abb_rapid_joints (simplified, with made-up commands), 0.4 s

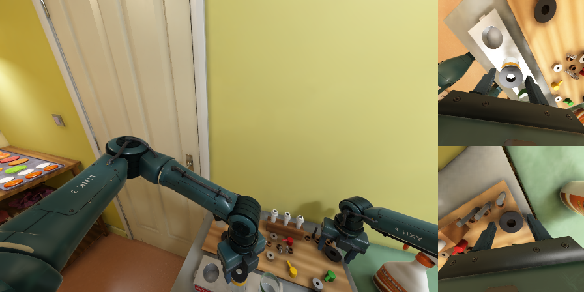R joints 80 38 -104 73 -92 69 -129, 536 -260 30, -1 -1 -100, -27 -96 1, 66. L joints 94 23 -109 117 85 -73 140, 343 44 117, 1 0 -100, 71 -71 0, 62. Torso joints 328. Base. Camera 117 28 587, 86 28 -42, 31 -95 0
T_ROB_R: MoveAbsJ [79.9,38.2,-104.2,72.8,-91.8,68.7,-128.6], v10, fine, tool0;
T_ROB_R: g_MoveTo 66.4;
T_ROB_L: MoveAbsJ [94.1,22.6,-108.8,117.0,85.1,-73.1,139.5], v10, fine, tool0;
T_ROB_L: g_MoveTo 62.5;
Set_torso [328.5];
Set_base [0.0,0.0,0.0];

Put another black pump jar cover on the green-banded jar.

T_ROB_R: MoveAbsJ [79.7,38.2,-104.2,72.6,-91.9,68.4,-128.7], v10, fine, tool0;
T_ROB_R: g_MoveTo 43.4;
Set_base [-0.2,0.0,0.0];
